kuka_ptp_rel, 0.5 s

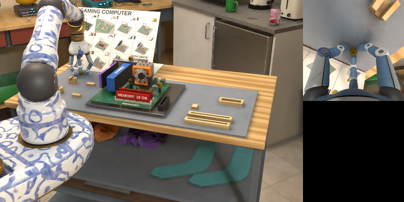R joints -45 60 -8 54 8 67 -79, 526 411 24, 0 1 -100, -45 89 0, 32, tips 0 -24 146, 20 12 146, -21 12 146. Torso joints 569. Base. Camera -476 -910 638, 67 60 -43, 66 -75 -2

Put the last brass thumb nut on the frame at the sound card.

PTP_REL {A1 0.07, A2 -0.25, A3 0.01, A4 0.15, A5 -0.03, A6 0.09, A7 -0.07}
GRIP(16.8)
SET_thumb({thumb_x 0.0, thumb_y 8.2, thumb_z 0.0})
SET_index({index_x -4.9, index_y -3.3, index_z 0.1})
SET_middle({middle_x 7.6, middle_y -4.9, middle_z 0.0})
